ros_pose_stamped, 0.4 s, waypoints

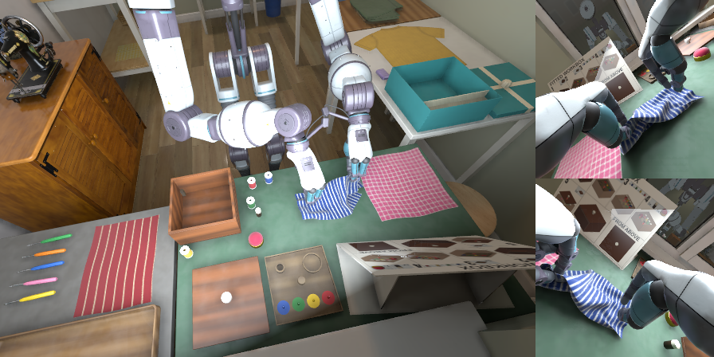R 564 128 62, 1 0 -100, 100 8 1, 0, tips 21 43 153, 25 73 155, 9 55 92. L 532 282 68, 26 -3 -97, -96 11 -26, 0, tips 22 -49 152, 25 -69 153, 9 -56 78. Base. Camera 939 -33 745, -56 5 -83, 18 98 -7
right_pose: {position: {x: 0.5637, y: 0.1275, z: 0.0624}, orientation: {x: 0.678, y: 0.735, z: 0.002, w: 0.002}}
right_gripper: {position: 0.0005}
right_thumb: {thumb_x: 0.0210, thumb_y: 0.0431, thumb_z: 0.1527}
right_index: {index_x: 0.0246, index_y: 0.0733, index_z: 0.1549}
right_middle: {middle_x: 0.0089, middle_y: 0.0546, middle_z: 0.0921}
left_pose: {position: {x: 0.5316, y: 0.2824, z: 0.0676}, orientation: {x: -0.659, y: 0.740, z: -0.097, w: 0.088}}
left_gripper: {position: 0.0000}
left_thumb: {thumb_x: 0.0223, thumb_y: -0.0493, thumb_z: 0.1517}
left_index: {index_x: 0.0247, index_y: -0.0687, index_z: 0.1533}
left_middle: {middle_x: 0.0090, middle_y: -0.0560, middle_z: 0.0784}
base: {forward: 0.0000, left: 0.0000, turn_left: 0.000}

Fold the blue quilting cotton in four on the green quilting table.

right_pose: {position: {x: 0.5645, y: 0.1280, z: 0.0615}, orientation: {x: 0.678, y: 0.735, z: 0.004, w: 0.003}}
right_gripper: {position: 0.0249}
right_thumb: {thumb_x: 0.0209, thumb_y: 0.0255, thumb_z: 0.1528}
right_index: {index_x: 0.0212, index_y: 0.0905, index_z: 0.1549}
right_middle: {middle_x: 0.0089, middle_y: 0.0550, middle_z: 0.0929}
left_pose: {position: {x: 0.5312, y: 0.2820, z: 0.0679}, orientation: {x: -0.659, y: 0.741, z: -0.097, w: 0.088}}
left_thumb: {thumb_x: 0.0246, thumb_y: -0.0697, thumb_z: 0.1436}
left_index: {index_x: 0.0287, index_y: -0.0493, index_z: 0.1451}
base: {forward: 0.0002, left: -0.0002, turn_left: 0.000}
